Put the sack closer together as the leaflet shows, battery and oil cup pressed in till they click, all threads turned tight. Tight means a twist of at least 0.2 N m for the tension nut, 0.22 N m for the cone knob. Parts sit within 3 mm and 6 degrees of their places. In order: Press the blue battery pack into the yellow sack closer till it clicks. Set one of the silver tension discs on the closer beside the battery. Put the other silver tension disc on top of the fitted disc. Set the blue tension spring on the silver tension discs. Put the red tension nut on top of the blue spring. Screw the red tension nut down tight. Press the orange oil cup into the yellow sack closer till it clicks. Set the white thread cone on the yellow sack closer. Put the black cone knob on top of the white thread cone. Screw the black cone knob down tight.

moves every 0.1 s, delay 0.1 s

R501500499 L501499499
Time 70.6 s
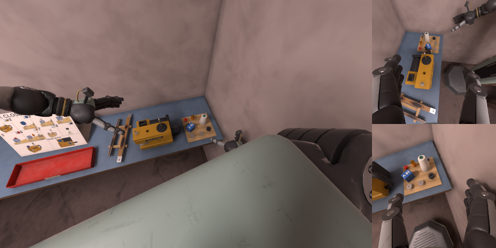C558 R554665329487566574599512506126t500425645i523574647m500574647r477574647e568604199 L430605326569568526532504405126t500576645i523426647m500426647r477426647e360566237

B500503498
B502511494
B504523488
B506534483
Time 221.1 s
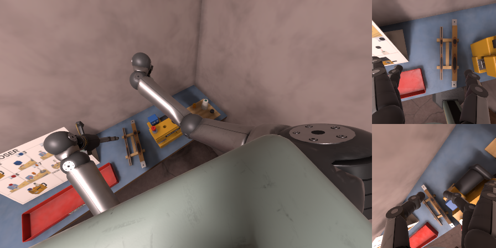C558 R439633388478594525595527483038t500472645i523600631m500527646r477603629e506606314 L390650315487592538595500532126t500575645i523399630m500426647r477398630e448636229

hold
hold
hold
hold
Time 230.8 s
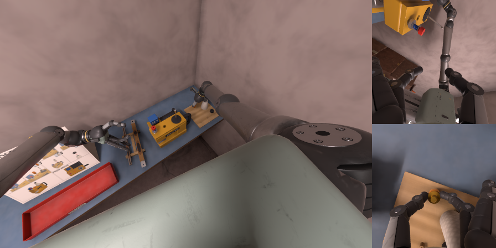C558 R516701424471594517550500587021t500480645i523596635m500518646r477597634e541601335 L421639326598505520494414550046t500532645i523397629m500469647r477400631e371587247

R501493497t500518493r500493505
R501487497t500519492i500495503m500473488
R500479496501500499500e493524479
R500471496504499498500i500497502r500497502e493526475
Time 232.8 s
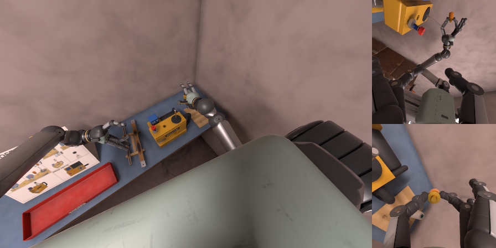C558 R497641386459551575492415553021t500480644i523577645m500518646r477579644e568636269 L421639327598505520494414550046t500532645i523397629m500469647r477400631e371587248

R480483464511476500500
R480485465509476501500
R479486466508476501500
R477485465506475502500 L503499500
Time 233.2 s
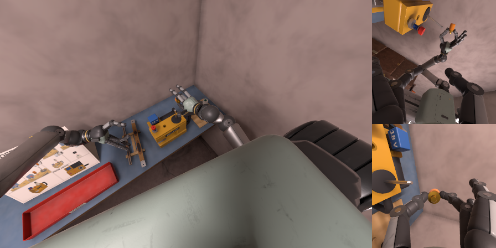C558 R487634370434539564476408531021t500480644i523577645m500518646r477579644e580632267 L421639327598505520494414550046t500532645i523397629m500469647r477400631e371587248

R474486465505475503500 L508499501
R472489466504475503500 L515500502
R470494466503474504500 L521500503
R468500467501474505500 L523500503
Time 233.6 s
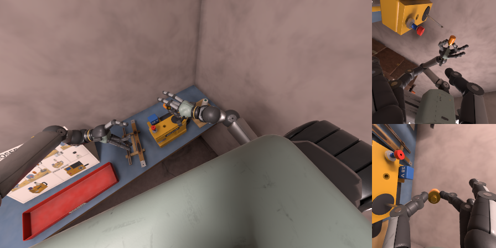C558 R475628354413532538471405513021t500480644i523577645m500518646r477579644e587629275 L425639328598505520494413550046t500532645i523397629m500469647r477400631e371589247

R467508468500476505500 L520499503
R470516471499478505500 L513499502
R476520475499481504500
R483519481499485503500
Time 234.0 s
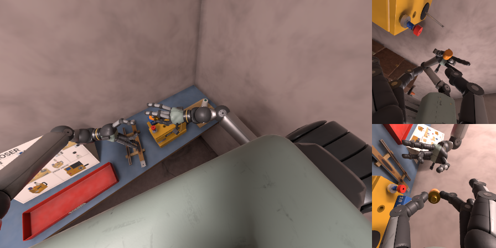C558 R460631339403524504476403502021t500480644i523577645m500518646r477579644e583629285 L433640329598505520494414550046t500532645i523397629m500469646r477400631e373592246

R488515485499490502500
R494510490500494502500
R498504495500497501500
hold
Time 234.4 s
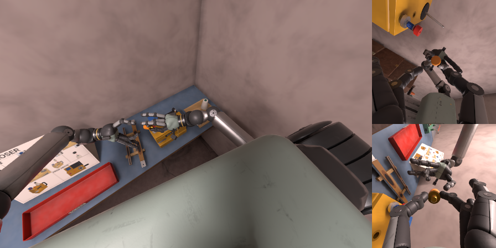C558 R454638331403520488480402499021t500480644i523577645m500518646r477579644e579629290 L433640329598505520494414550046t500532645i523397629m500469647r477400631e373592246

R501499500
hold
hold
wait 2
L505499500e504504503
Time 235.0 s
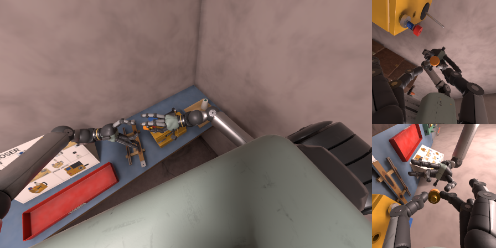C558 R454638331403520487480402500021t500480644i523577645m500518646r477579644e579629290 L433640329598505520494414550046t500532645i523397629m500469647r477400631e373592246

L509499501498500501500e505506503
L515499502497500502500e505506502
L520499503496500502500
L522500503497500502500
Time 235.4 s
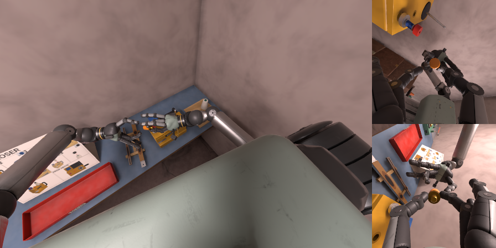C558 R454638331403520487480402499021t500480644i523577645m500518646r477579644e579629290 L437640330598507520496415553046t500532645i523397629m500469647r477400631e375595246

L521501503
L515500502499500500500
L510500501
hold
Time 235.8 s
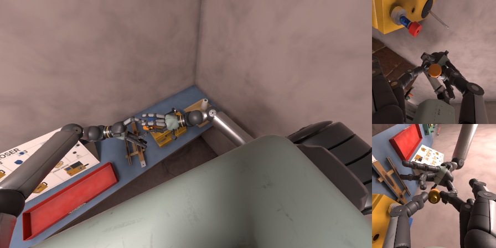C558 R454638331403520487480402500021t500480644i523577645m500518646r477579644e579629290 L445640332598509520497417555046t500532645i523397629m500469647r477400631e377598246

hold
hold
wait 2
Lt500496500m500503500r500497498
Lt500494500m500505500
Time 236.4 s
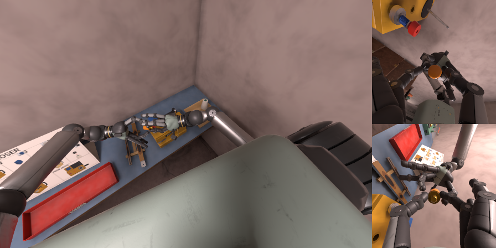C558 R454638331403520487480402500021t500480644i523577645m500518646r477579644e579629290 L445640332598509520496417555046t500532645i523397629m500469647r477400631e377598246

hold
Lt500494500m500505500
Lt500494500m500505500
Lt500494500m500505500
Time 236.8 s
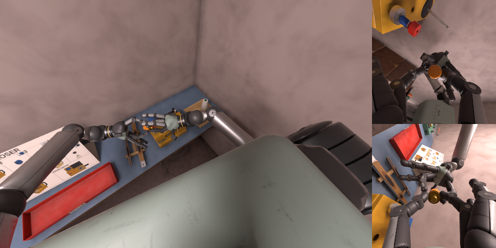C558 R454638331403520487480402500021t500480644i523577645m500518646r477579644e579629290 L445640332598509520496417555034t500526645i523397629m500475646r477398629e377598246

Lt500494500m500505500
Lt500499499m500505500
Lm500505500
Lt500491497i500501501m500510497r500501501
Lt500474489i500505504m500533483r500505504
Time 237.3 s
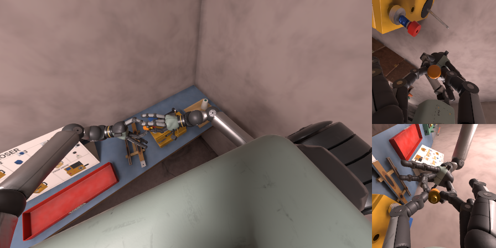C558 R454639331403520487480402500021t500480644i523577645m500518646r477579644e579629290 L445640332598509520496417555025t500523645i523397629m500480647r477397629e377598246

Lt500460478i500506505m500549464r500506505
Lt500458473i500506505m500553455r500506505
Li500506505m500554455r500506505
Li500506505r500506505
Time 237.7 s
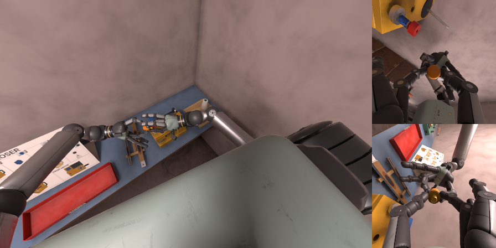C558 R454639331403520487480402499021t500480644i523577645m500518646r477579644e579629290 L445640332598509520496417555020t500519644i523402633m500481646r477403633e377598246

Lt500460474i500507505r500507505
Li500507504r500507504
Rt500510497m500486495
Rt500501500m500499500 Li500505503r500506503
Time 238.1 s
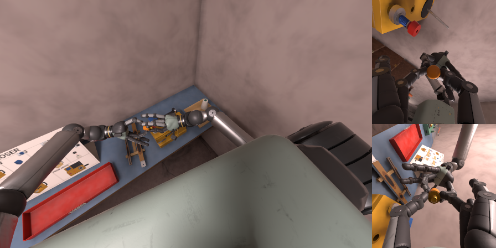C558 R454639331403520487479402499021t500480645i523577645m500518646r477579644e579629290 L445640332598509520496417555020t500519644i523412640m500481646r477412640e377598246

Rt500499500m500501500 Li500507504r500507504
hold
Rt500500499m500500499 Lt500461475r500506503
Rt500500499i500502499m500501500r500502499
Rt500496499i500503499m500505500r500503499 Li500502501
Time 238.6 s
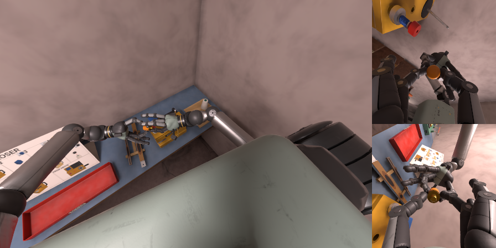C558 R454638331403520487480402499026t500477645i523578645m500520646r477579644e579629290 L445640332598509520496417555020t500519644i523419644m500481646r477420644e377598246

Rt500491500i500514493m500509501r500512494
Rt500486500i500517491m500512501r500514492
Rt500487500i500516490m500512500r500513491
Ri500511492m500510500r500512491
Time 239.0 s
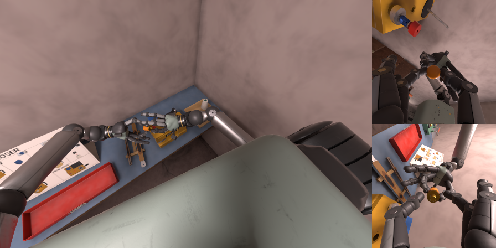C558 R454638331403520487480402499044t500468645i523592638m500530647r477591638e579629290 L445640332598509520496417555020t500519644i523420645m500481646r477421645e377598246

Rt500495500r500509493
hold
Ri500504496r500503497
Rr500502498
Ri500503497
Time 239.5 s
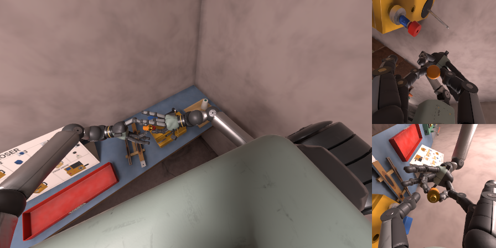C558 R454638331403520487480402500058t500461645i523600632m500537647r477601630e579629290 L445640332598509520496417555020t500519644i523420645m500481646r477421645e377598246

R502499499i500503498
hold
R505499499i500503497
R510498500
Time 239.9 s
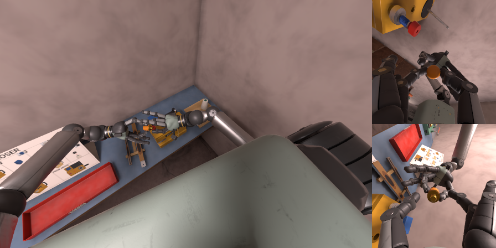C558 R454638331403520487480402499058t500461645i523601631m500537647r477602629e579629290 L445640332598509520496417555020t500519644i523420645m500481646r477421645e377598246

R520495501499502499500
R531493502497505498500
R541493505494510497500 L502496499502500502500
R546495509490517495500e530492468 L504491500505499506500
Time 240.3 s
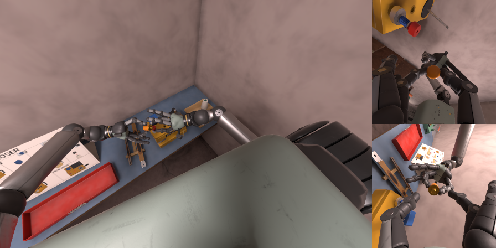C558 R463637332403522490478403502059t500461645i523603629m500537647r477602629e586627287 L445640332598509520496417555020t500519644i523420645m500481646r477421645e377598246

R546499515487522494500e525493463 L504487502506497508500i500501500m500554454r500501500
R541503520486523495500 L503487502507497509500
R536506524486524497500 L504485504509497512500
R532508528486525498500 L506482508511497516500i500501500
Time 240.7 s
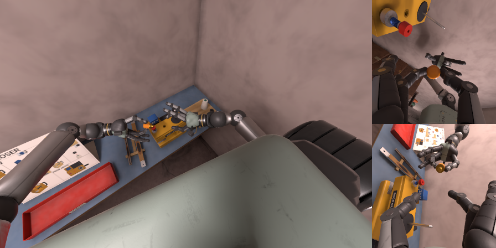C558 R482637340406530514474407527059t500461645i523603629m500537647r477602629e597623273 L446636333596518523505412548020t500519644i523421645m500481646r477422645e374597243

R529508529486524498500 L509482510512497519500
R527507529485524499500 L511483513513497520500
R526507530485525501500 L514488514513498521500
R523506530486524502500 L515493515512500522500
